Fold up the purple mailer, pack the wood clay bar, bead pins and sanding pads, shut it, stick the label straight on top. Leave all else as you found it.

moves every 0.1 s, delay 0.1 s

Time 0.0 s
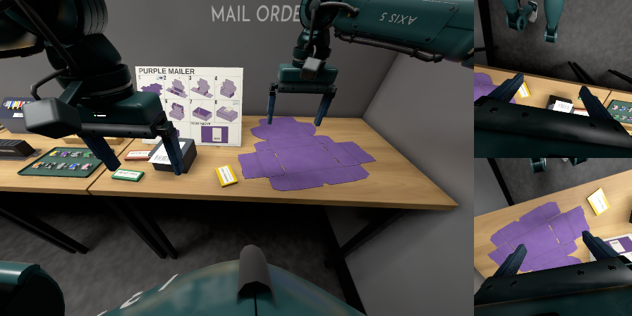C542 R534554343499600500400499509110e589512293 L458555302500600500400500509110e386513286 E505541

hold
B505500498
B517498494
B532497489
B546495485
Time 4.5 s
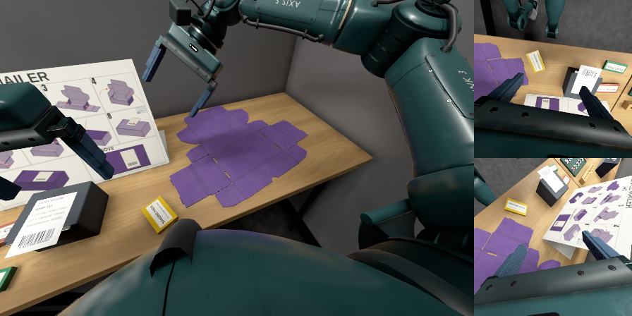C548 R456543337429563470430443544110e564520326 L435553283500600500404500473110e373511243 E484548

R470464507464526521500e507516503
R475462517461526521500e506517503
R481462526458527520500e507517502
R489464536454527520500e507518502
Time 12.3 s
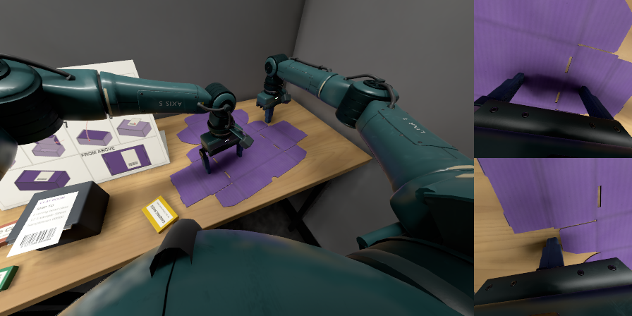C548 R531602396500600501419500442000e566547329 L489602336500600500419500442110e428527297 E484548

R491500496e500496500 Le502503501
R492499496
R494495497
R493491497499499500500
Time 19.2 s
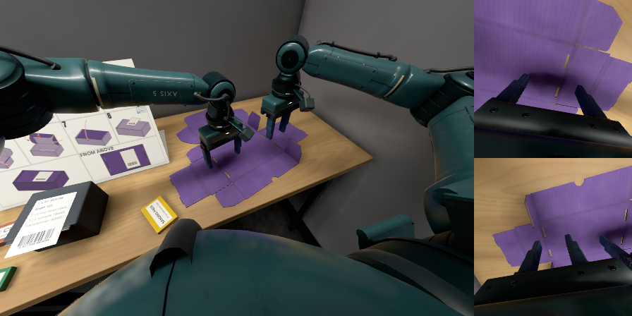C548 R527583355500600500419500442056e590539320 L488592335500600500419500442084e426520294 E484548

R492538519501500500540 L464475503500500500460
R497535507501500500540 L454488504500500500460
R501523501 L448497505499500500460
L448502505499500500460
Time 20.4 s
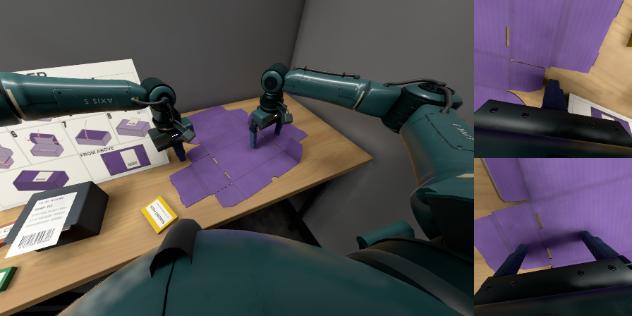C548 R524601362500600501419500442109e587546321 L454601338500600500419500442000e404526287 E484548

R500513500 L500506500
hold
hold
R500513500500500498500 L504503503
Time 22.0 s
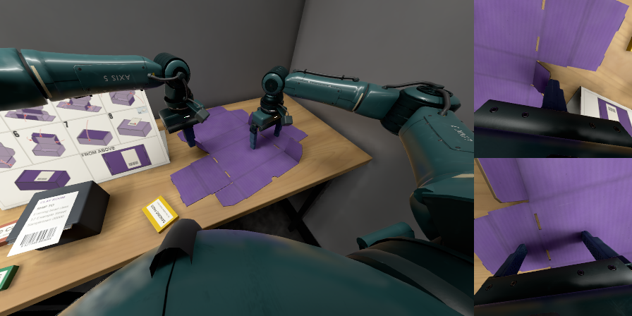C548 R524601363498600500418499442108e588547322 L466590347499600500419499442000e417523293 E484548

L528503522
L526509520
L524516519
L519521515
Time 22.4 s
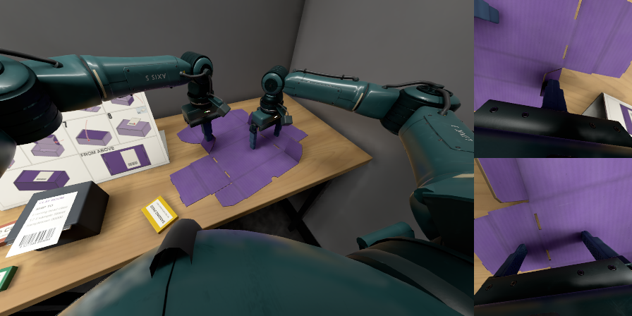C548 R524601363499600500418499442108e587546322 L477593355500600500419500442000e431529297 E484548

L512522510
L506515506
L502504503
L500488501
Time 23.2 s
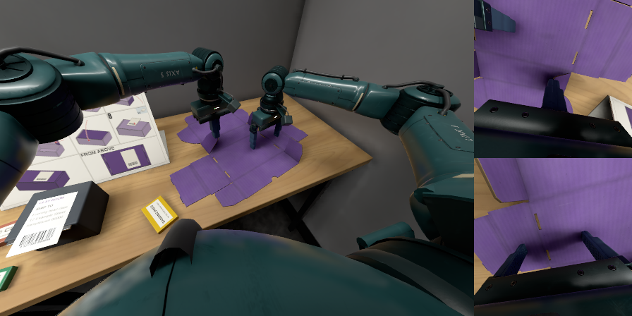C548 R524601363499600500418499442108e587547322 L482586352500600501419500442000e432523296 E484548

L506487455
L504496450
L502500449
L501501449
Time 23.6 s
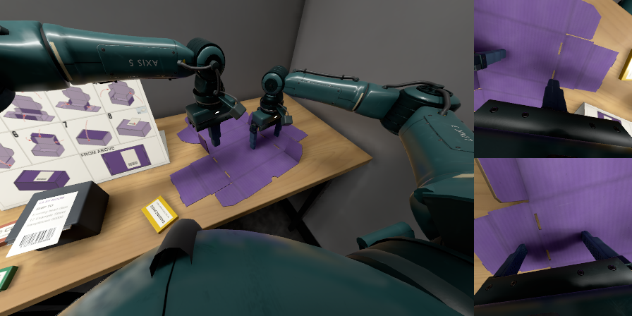C548 R524601363499600500418499442108e588547322 L483582332500600501419500442000e421515292 E484548

L501502449
L501502448e485486488
L501505449e488487489
L501516455e493495495
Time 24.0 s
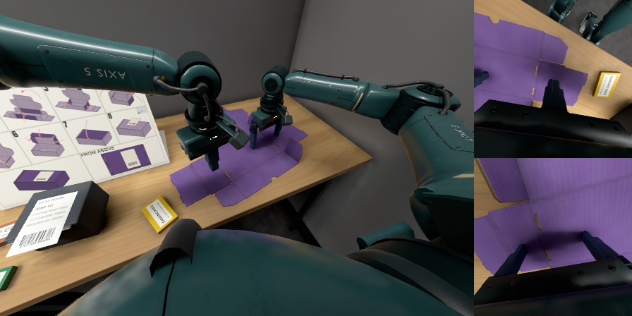C548 R524601363499600500418499442108e588546322 L483583309500600501419500442000e415509287 E484548

L502528465e499504502
L501538480e502512507
L500539493e505516509
L500530499e504515508
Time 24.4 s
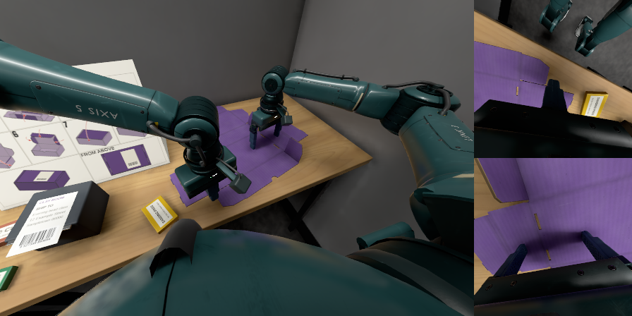C548 R524601363499600500418499442108e588546322 L484596299499600501419500441000e415513289 E484548

L500519501e502509505
L500512501e502506503
L500510502e501504502
Le500502501
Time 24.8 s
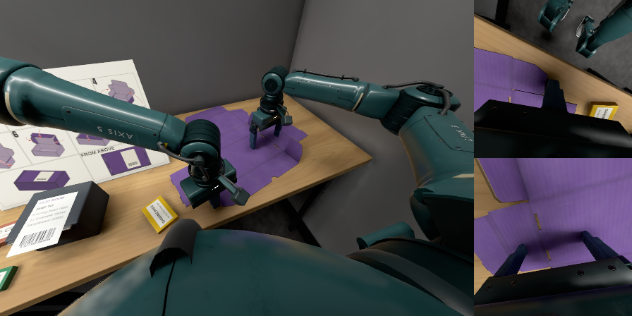C548 R524601363499600500418499442108e588547322 L484603299500600500419500442000e416516291 E484548

hold
hold
L502502504
L504501507
L505497508500500499500
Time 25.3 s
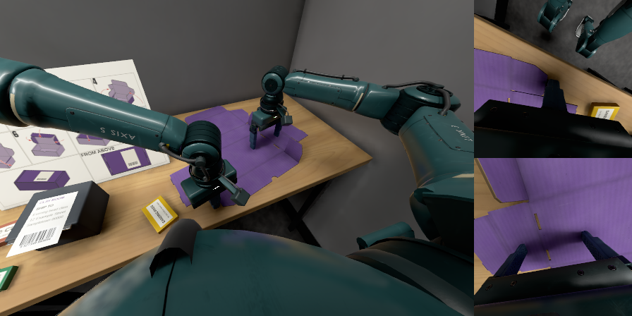C548 R524601363499600500418499442108e588547322 L484603300500600500419500442000e417517291 E484548

L504493505
L504489505
L505486506
L507483507
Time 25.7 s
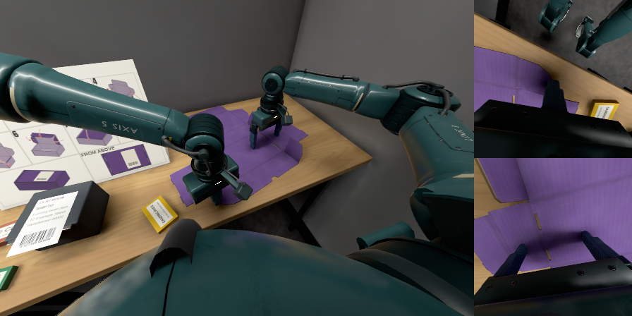C548 R524601363499600500419499442108e588547322 L485599301499600499419499442000e417515290 E484548

L510481509
L516482513
L521484517
L526491522
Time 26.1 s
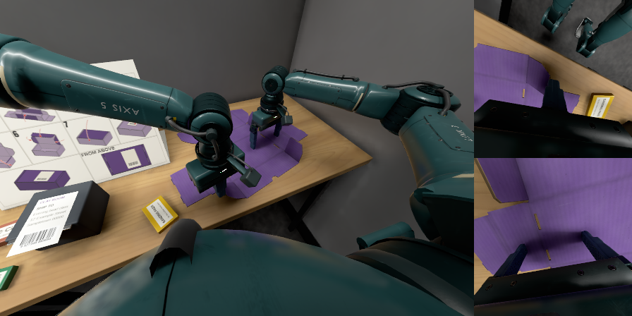C548 R524601363498600501419499442108e588547322 L490590304499600499419499442000e421513291 E484548

L528499524
L526502521
L525503519e526506507
L523510518e526507506
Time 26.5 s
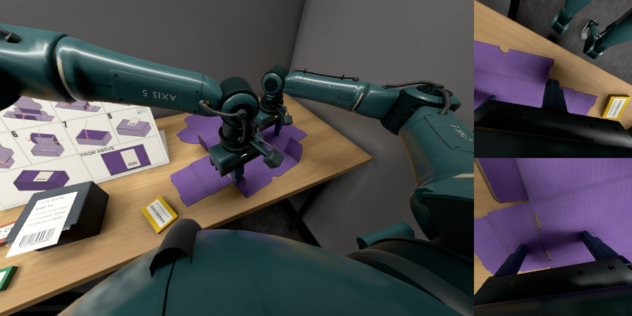C548 R524601363498600501419499442108e588546322 L501591312500600500419500442000e431515294 E484548

L521516516
L516520513
L511520509
L505514505
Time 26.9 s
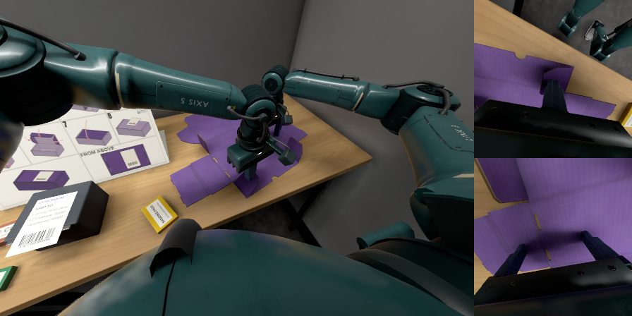C548 R524601363498600501419499442108e587546322 L508598317500600500419500442000e440520296 E484548

L502504502
L500491501502500501500
L500479501505500503500
L499468500507500505500
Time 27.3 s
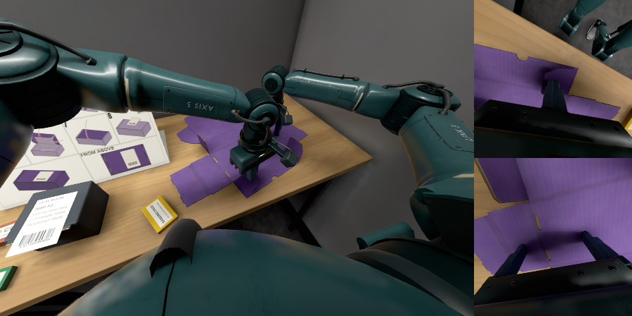C548 R524601363498600501419499442108e588546322 L508595317498600504419501442000e441518295 E484548

L497463497508500507538
L491471486509500507500
L484484475509500507500
L483494474507500505500
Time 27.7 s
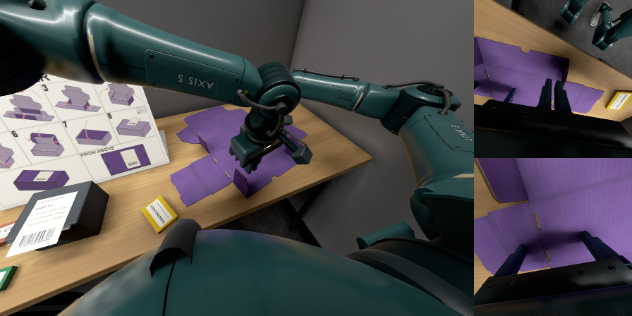C548 R524601363498600501419499442108e587546322 L505583311489598517419500442016e441506290 E484548

L487499481505500504500
L493501490
hold
hold
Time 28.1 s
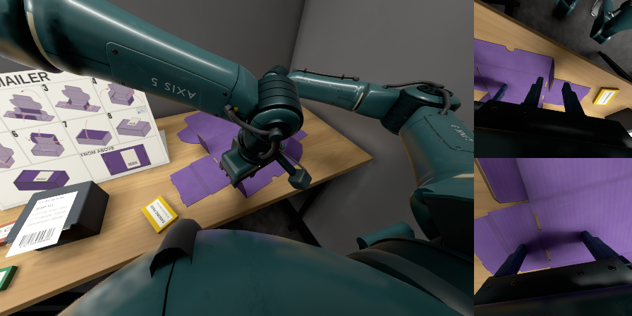C548 R524601363498600501419499442108e588546322 L501582306485597521419501442038e440502288 E484548

hold
hold
hold
L500502502
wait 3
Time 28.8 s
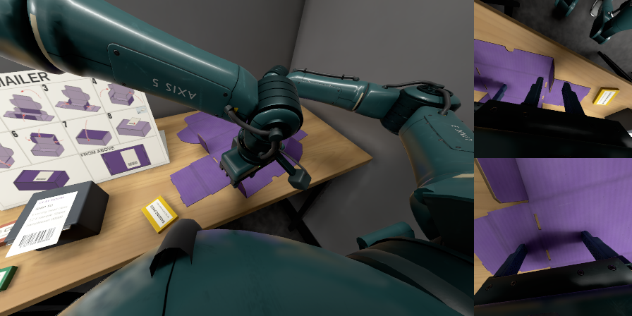C548 R524601363498600501419499442108e588546322 L501583306485597521419500442038e440502288 E484548

hold
L500502502500500500486
L499509505
L498518507
L499522509
L499521509e506508505
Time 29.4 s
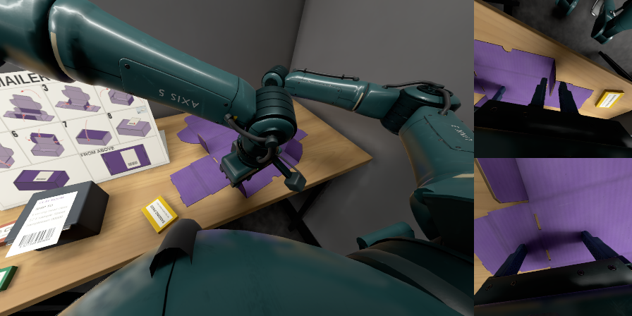C548 R524601363498600501419499442108e588546322 L501588308485597521419500442024e441505290 E484548

L500513506
hold
hold
L500501501500500500476
hold
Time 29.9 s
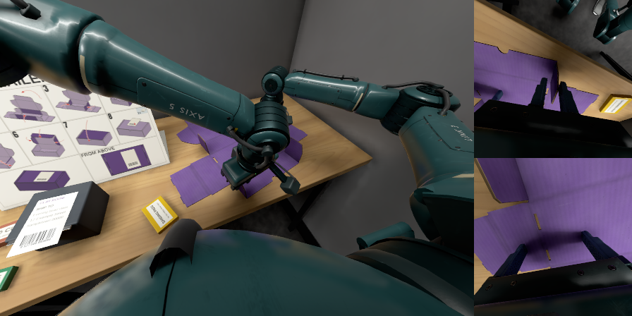C548 R524601363498600501419499442108e588547322 L501592309485597521419500442024e442507291 E484548

hold
hold
hold
hold
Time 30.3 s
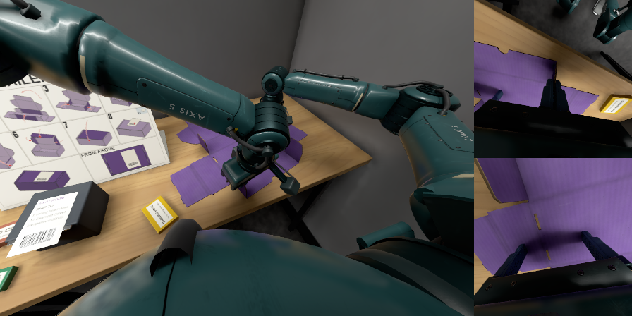C548 R524601363498600501419499442108e587547322 L501592309485597521419500442002e442506291 E484548

hold
hold
L497497506494500496504
L494494510489500492500
L491492514487499490500
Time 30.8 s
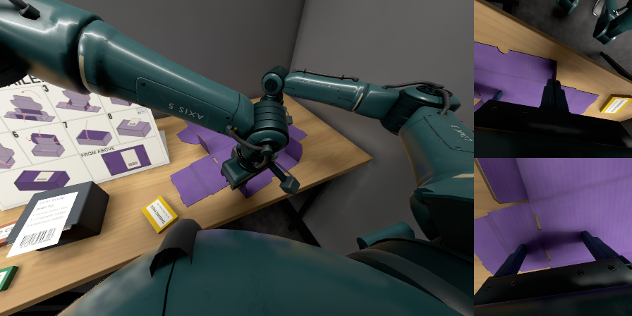C548 R524601363498600501419499442108e587547322 L500591310489598515419500442002e436509292 E484548

L490493516488499491500
L490494517487499490500
L490495518487499490500
L489498519488499490500
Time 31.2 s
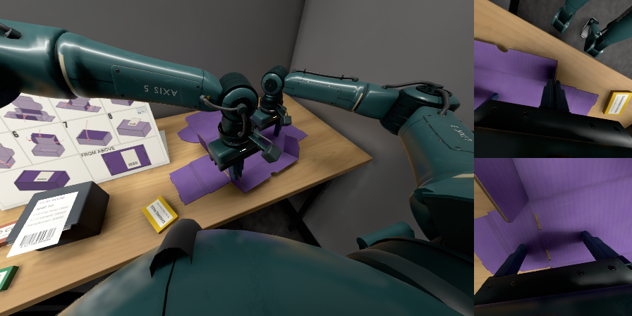C548 R524601363498600501418499443108e587547322 L497589314504600494418499442003e425518294 E484548

L489500519488499490500
L488504519488498490504
L488506519488498490500
L489510518488498491500
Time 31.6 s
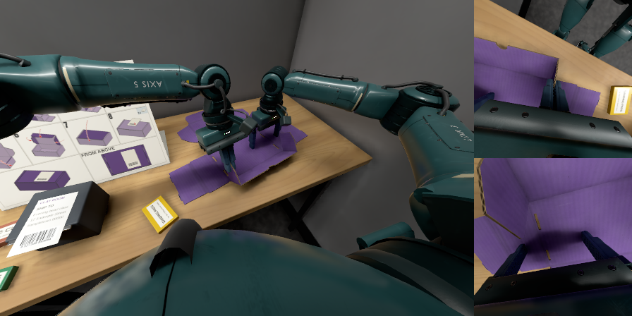C548 R523601363498600501417499444108e587547322 L493588320519595474418500442003e420528295 E484548

L490512516487498491500
L491515514487499491500
L492517513488499491500
L494518511491499494500
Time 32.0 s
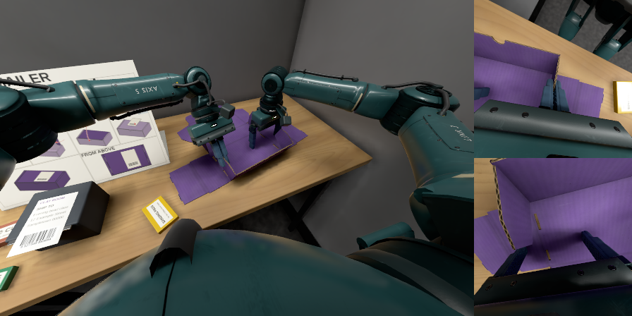C548 R524601363498600501417499444108e588547322 L489591325532584456418501442003e420539296 E484548

L495519509494499497500
L498515506
L500510503500500500500
hold
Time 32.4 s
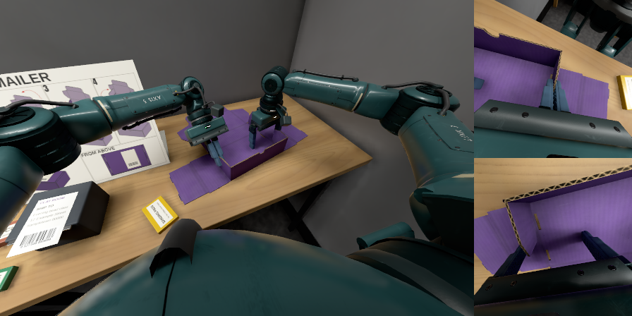C548 R524601363498600501417499444108e588547322 L487595328536578449419500441003e423543297 E484548

hold
L502505499500500501527
hold
hold
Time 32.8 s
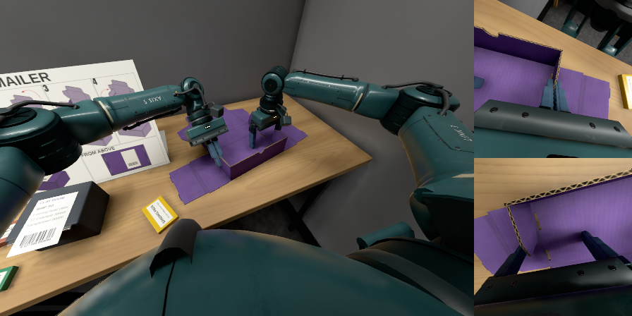C548 R524601363498600501417499444108e588547322 L487595328536578450419500442007e423544297 E484548

hold
hold
hold
L499499502501500500508
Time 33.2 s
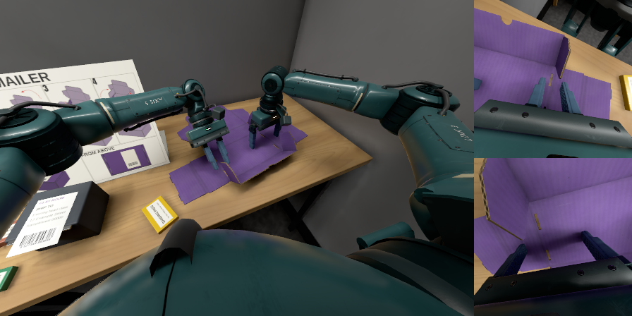C548 R524601363498600501417499444108e587547322 L488596328536579450419500442030e423544297 E484548

L496490506503500502500
L492479511505500504500
L489468516507500505500
L485464520509501506500e502469498
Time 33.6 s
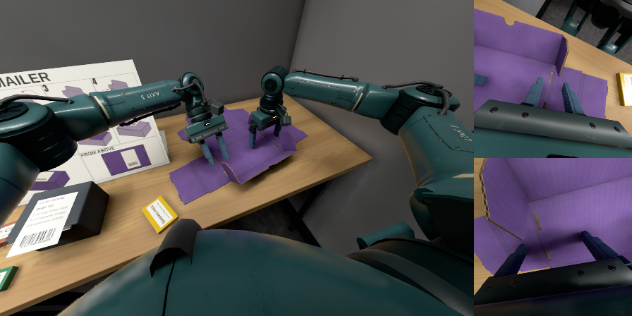C548 R524601363498600501417499444108e587547322 L485590331533583454419500442038e422537296 E484548

L478472528510501508500
L473486536511501508500
L470500541511501508500
L470507541510501508500
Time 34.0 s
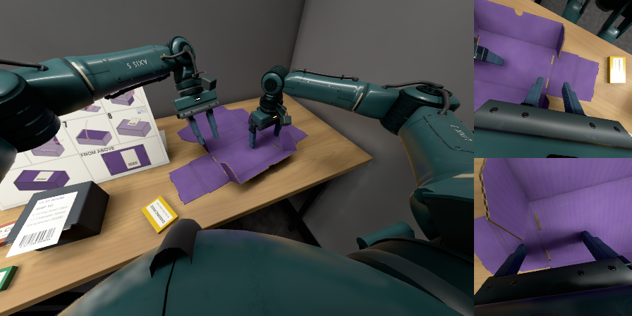C548 R523601363498600501417499444108e587547322 L476580343524592467418501443038e426530297 E484548

L475509535509501507500
L481508527507501505500
L490506516504500503500
hold
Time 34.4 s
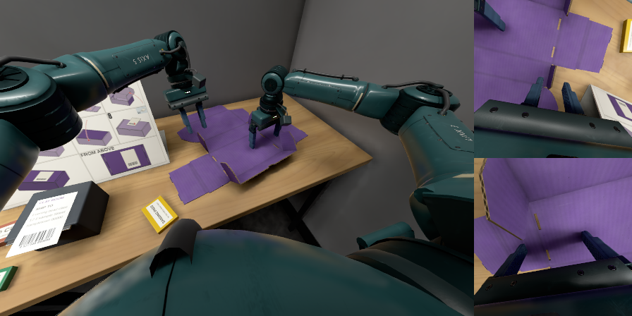C548 R524601363498600501417499444108e587547322 L466582356515596478417500444038e433531298 E484548

hold
L500501501
hold
hold
L501502501500500500486
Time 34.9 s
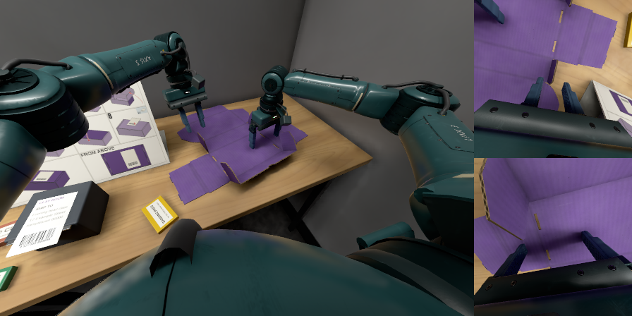C548 R524601363498600501417499444108e587547322 L466583357515597479418500443038e433531298 E484548

L503510500502500501500
L505518499504500503500
L507522500505500504500
L507521501504500503500
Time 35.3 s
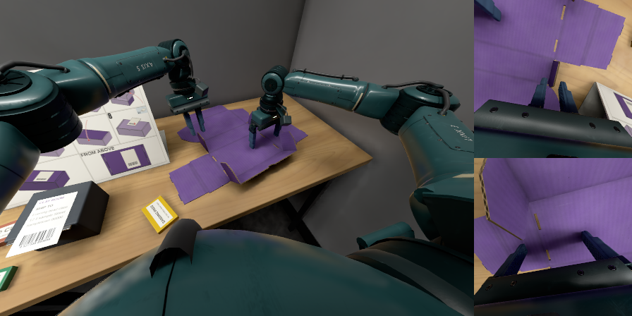C548 R524601363498600501417499444108e588547322 L468589356512598484418500443024e430532298 E484548

L505514501502500502500
hold
hold
L500501501500500500476
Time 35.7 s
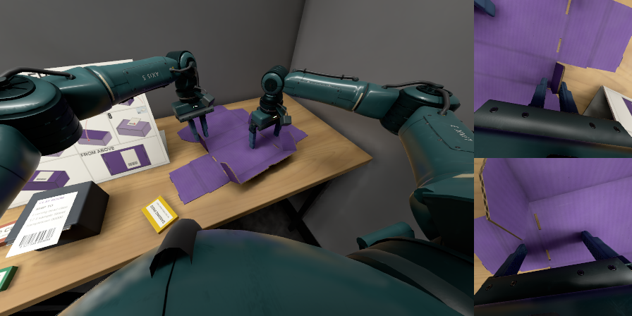C548 R524601363498600501417499444108e587547322 L469592356510598486418500443024e430533298 E484548

hold
hold
hold
hold
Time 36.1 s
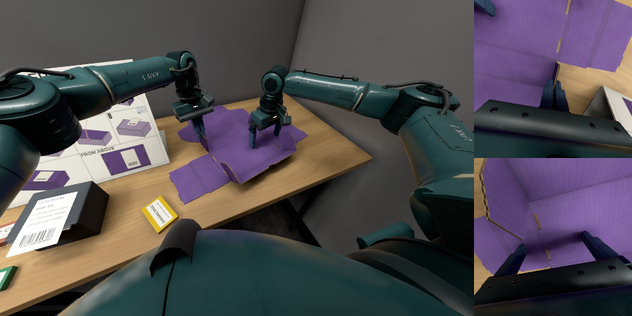C548 R524601363498600501417499444108e587547322 L469592356510598486418500443003e430533298 E484548

hold
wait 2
L504496498503500502504
L507493493507500504500
L511491489508500505500
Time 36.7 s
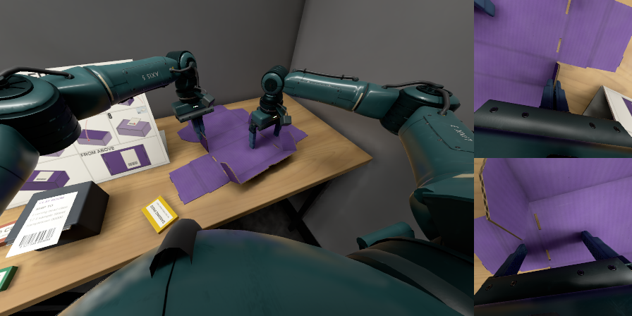C548 R524601363498600501418499443108e588546322 L469591355507599489418500443002e427530297 E484548

L512491487508500505500e491478494
L514493486508501504500
L515494485508501504500
L516497485507501504500
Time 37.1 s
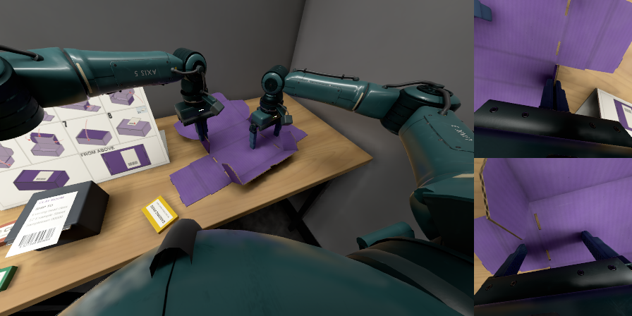C548 R524601363499600500419499441108e588546322 L472589350497600502418499443003e424521294 E484548

L517500485507502504504
L517504484507502503500
L517508484507502503500
L516511485507502504500
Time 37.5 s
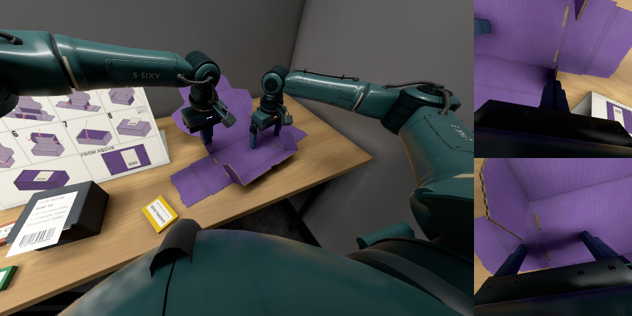C548 R524601363498600501419499441108e588547322 L476588344489598515418499442003e425516293 E484548

L515515487507502504500
L514518488507502503500
L512520490506502503500
L508520496504502501500
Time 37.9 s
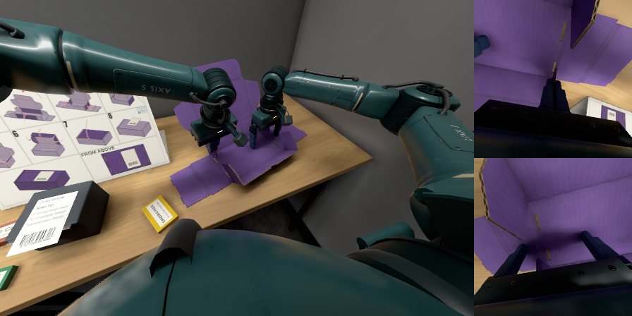C548 R524601363498600501419499441108e588547322 L480592339481595526418499443004e430513293 E484548

L503520501
L499520506499501498504
L497519510
L497513510500502499500
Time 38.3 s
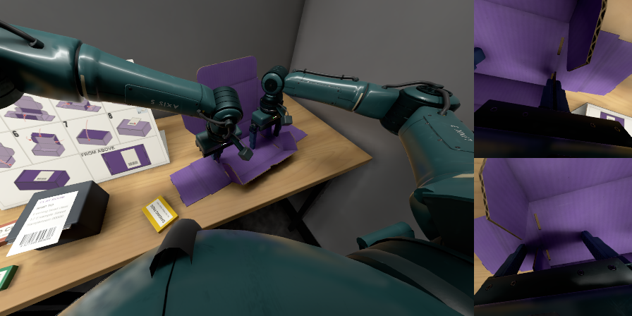C548 R524601363498600501419499442108e587547322 L481597338480594528418499442003e431515294 E484548

hold
L499506505
L499506505500501500504
hold
hold
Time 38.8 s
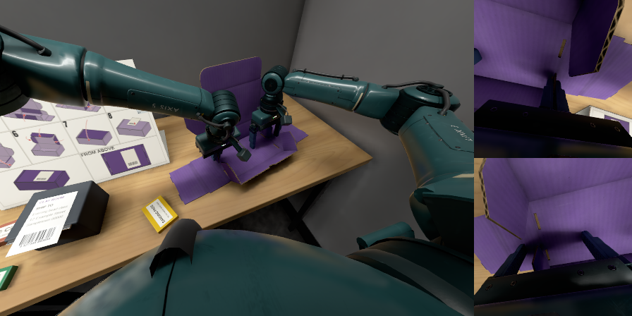C548 R524601363498600501418499442108e587547322 L481598339480594528418500443003e430515294 E484548

R504503500501499499460 L499506505500501500490
R506494501503499500460
R507486503508500504460
R505481503513500508460
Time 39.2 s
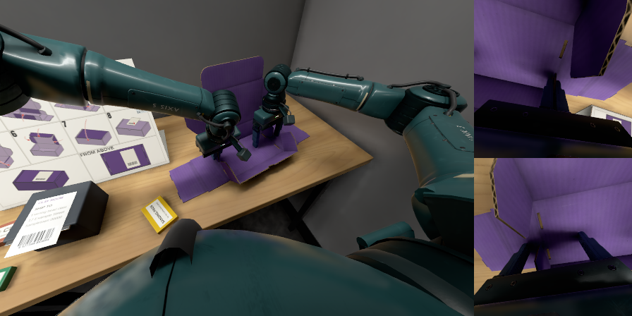C548 R525598363496600506418500442086e591546319 L481598339480594529417500444002e431515293 E484548

R506482503516500510460e529493481
R507484501516501511463
R510487498516501511500
R513492494515500511500
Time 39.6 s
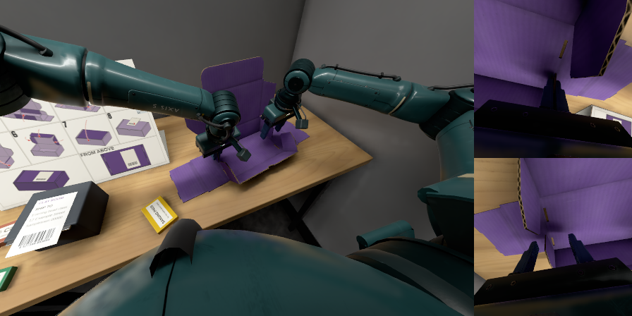C548 R529591363481594529418501443050e604544310 L481598339480594529417500444002e431515294 E484548

R515496491515500511500
R515500490515500511500
R512507491514500510500
R509513494512500509500 L499505500499500499500
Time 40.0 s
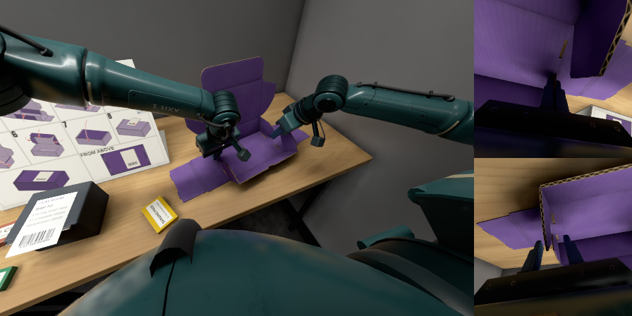C548 R535591359468581548417501444040e617545294 L481598339480594529417500444002e431515294 E484548

R502517501507500505500
R496516507
R491510513
R489504516500500500500
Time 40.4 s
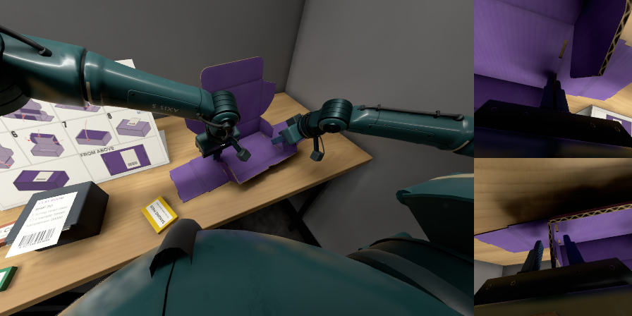C548 R534596361464577554417501444040e618547293 L481598339480594529417500444002e430515293 E484548

R488501517
R488503518500500500479
R488506516
R488508514
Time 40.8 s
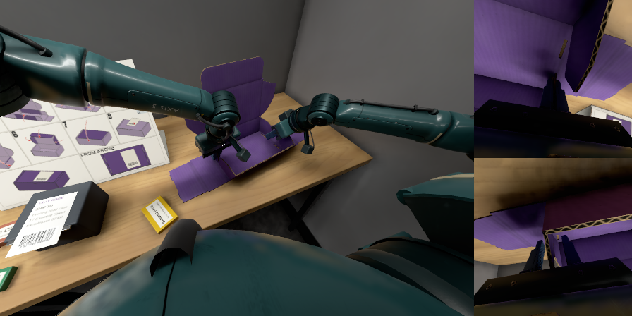C548 R529596368464576553418501443026e613548300 L481598339480594529417500444002e430516294 E484548

R489510511
R490512508
R492514507
R494514506
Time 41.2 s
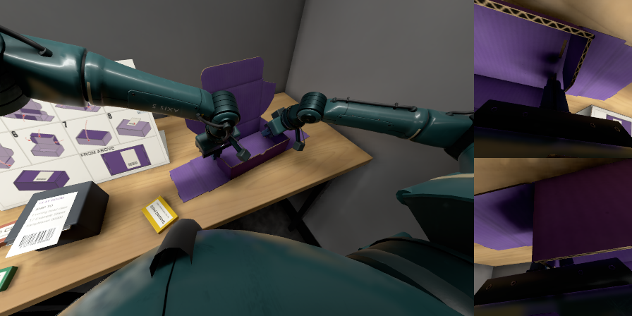C548 R525598372464577553418501443019e609550304 L481598339480594529417500444002e430516294 E484548

R497512504
R499509501501501501480e499499501
R500508500501501501500e501500499
Re501501499
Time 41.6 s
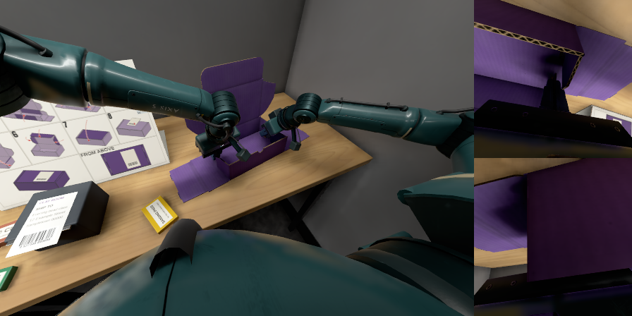C548 R524599373464577553418500443007e608550306 L481598339480594529417500444002e430516294 E484548

hold
hold
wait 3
L500503501
L501501501499500499522
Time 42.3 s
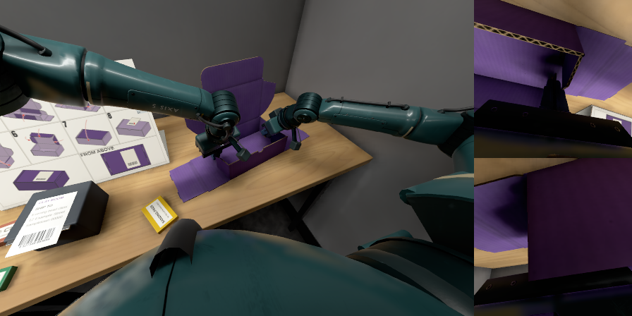C548 R524598373464577553417499444002e608549306 L481598339480594529417500444002e430515294 E484548

hold
hold
L500500500
hold
